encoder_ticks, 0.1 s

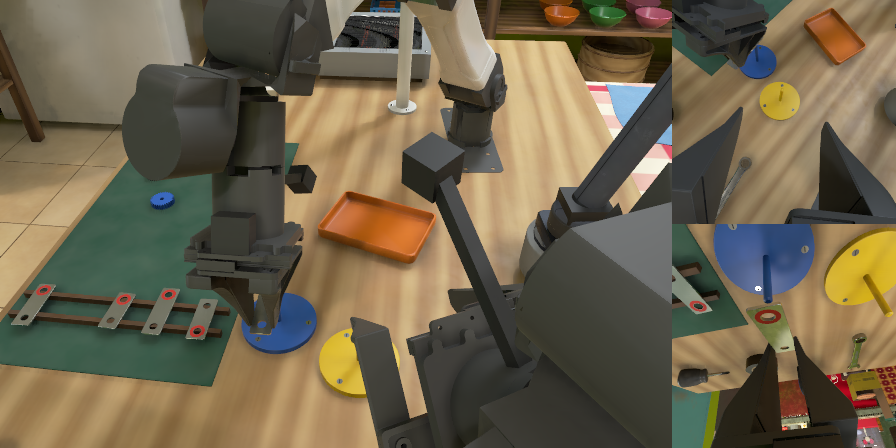R joints 56 41 62 54 78 -25, 329 129 69, 5 44 -90, -99 11 0, 19. L joints -31 -40 142 85 43 77, 204 207 160, 31 -67 -67, -92 -38 -5, 75. Camera 242 462 451, 4 -77 -64, -100 -2 -3
2686,2513,2752,2660,2937,1759,19,1693,1596,3660,3012,2534,2928,75

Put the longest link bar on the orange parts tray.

2686,2513,2738,2673,2937,1759,9,1693,1596,3660,3012,2534,2928,75
